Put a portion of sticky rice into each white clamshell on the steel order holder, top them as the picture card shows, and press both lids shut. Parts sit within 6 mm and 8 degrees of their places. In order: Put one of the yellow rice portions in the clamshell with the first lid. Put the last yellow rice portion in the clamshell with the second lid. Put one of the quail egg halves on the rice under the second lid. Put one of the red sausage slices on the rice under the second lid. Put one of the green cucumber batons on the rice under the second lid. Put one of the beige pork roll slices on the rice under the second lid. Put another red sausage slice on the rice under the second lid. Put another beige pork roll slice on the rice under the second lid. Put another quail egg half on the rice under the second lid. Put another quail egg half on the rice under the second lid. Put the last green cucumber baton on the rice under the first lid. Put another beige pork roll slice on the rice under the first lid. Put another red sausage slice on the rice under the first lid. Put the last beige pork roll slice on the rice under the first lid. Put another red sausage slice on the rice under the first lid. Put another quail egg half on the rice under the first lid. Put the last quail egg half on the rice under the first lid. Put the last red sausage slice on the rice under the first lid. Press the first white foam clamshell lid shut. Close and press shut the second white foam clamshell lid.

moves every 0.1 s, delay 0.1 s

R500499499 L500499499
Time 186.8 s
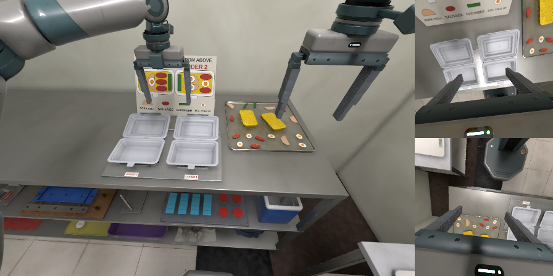C544 R561562331500600500400500506128e635510292 L466579375500600500600500494128e396523328 E504543

B502500505
B508499518
B515498535
B522498549
B526498560
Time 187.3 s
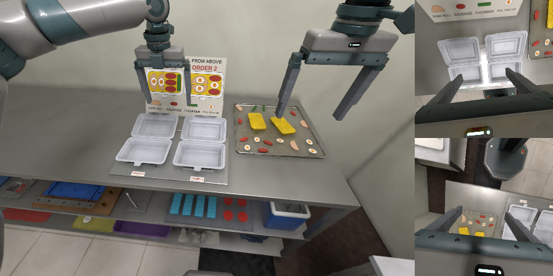C544 R561562332500600500400500506128e634510293 L466579376500600500600500494128e396523329 E504543

B529498566
B529498567
B526498562
L499498497 B522498552
B516498538
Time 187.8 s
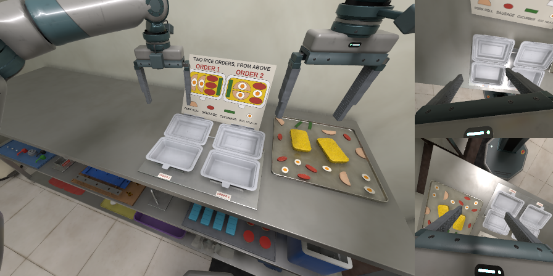C544 R561562331500600500400500506128e636510288 L466579375500600500600500494128e398523328 E504543

B509499522
hold
hold
R500499498
hold
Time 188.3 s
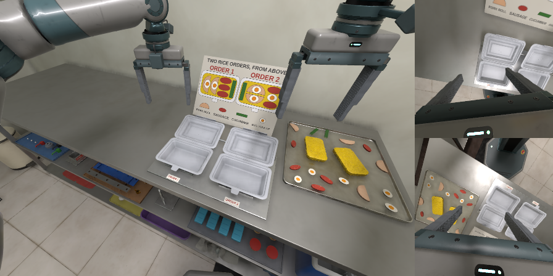C544 R561561331500600500400500506128e635510292 L466579375500600500600500494128e396523328 E504543

hold
hold
hold
hold
E498500
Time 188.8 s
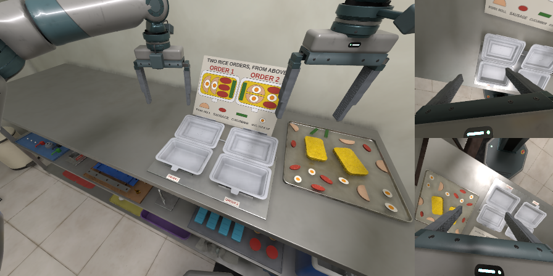C544 R561562331500600500400500506128e635510292 L466579375500600500600500494128e396523328 E504543

E481500
E453500
E427501
E417501
E431501
